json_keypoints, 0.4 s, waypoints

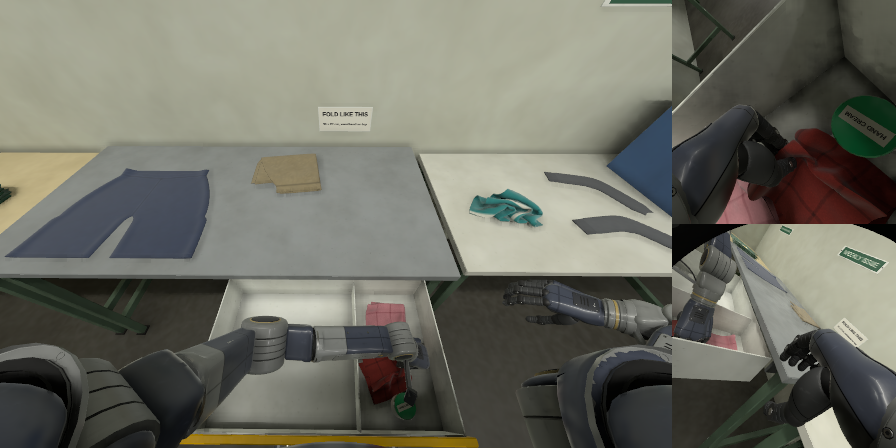R 308 -465 923, 21 36 -91, 46 78 42, 60, tips 15 10 124, 21 84 125, 4 85 125, -13 85 122, -28 87 110. L 221 -206 696, 0 24 -97, 0 97 24, 0, tips 16 -37 124, 19 -52 126, 4 -50 126, -12 -47 122, -27 -49 110. Base. Head 0 50. Camera 109 -3 1493, 64 0 -77, 0 -100 0
{"right": {"points": [282.8, -508.1, 1031.7, 289.7, -495.8, 906.0, 326.2, -433.3, 939.4], "thumb": [15.3, 9.5, 124.1], "index": [21.0, 83.8, 125.3], "middle": [3.9, 84.7, 124.9], "ring": [-13.0, 84.5, 121.7], "little": [-28.1, 87.0, 109.6]}, "left": {"points": [221.0, -234.9, 812.1, 221.0, -196.0, 698.1, 220.9, -215.4, 693.2], "thumb": [16.1, -36.7, 124.1], "index": [18.6, -51.7, 125.9], "middle": [4.0, -49.9, 125.7], "ring": [-12.1, -47.2, 122.0], "little": [-27.0, -49.0, 109.6]}, "base": [0.0, 0.0, 0.000], "head": [0.003, 0.870]}

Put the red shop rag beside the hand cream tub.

{"right": {"points": [282.9, -508.0, 1031.8, 289.7, -495.9, 906.0, 326.3, -433.0, 939.6], "thumb": [15.0, 10.1, 124.1], "index": [21.0, 84.0, 125.3], "middle": [4.0, 84.2, 125.0], "ring": [-13.0, 84.7, 121.7], "little": [-27.9, 86.5, 109.6]}, "left": {"points": [221.5, -233.5, 814.0, 221.6, -194.6, 700.0, 221.5, -214.0, 695.1], "thumb": [15.1, -40.6, 123.0], "index": [21.2, -55.6, 125.8], "middle": [4.2, -55.9, 124.6], "ring": [-13.1, -58.2, 123.0], "little": [-28.1, -58.2, 109.5]}, "base": [0.0, 0.1, 0.000]}
